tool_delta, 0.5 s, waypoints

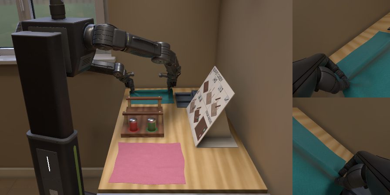R 133 650 1690, -6 100 0, 4 1 100, 0, tips 12 33 105, 14 43 106, 5 38 53, -9 36 47, -18 35 43. L -102 650 1702, 26 96 -6, -21 0 -98, 0, tips 14 -31 105, 16 -43 105, 6 -38 54, -9 -36 48, -19 -35 43. Base. Camera 700, -1 38 92, 100 2 0

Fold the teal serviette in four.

R503495453499500505501t503520492i503480491m500500500r500500500l501499501 L512495455498500505500t499489496i500511495m500500499r500500500l501499500 B500500500
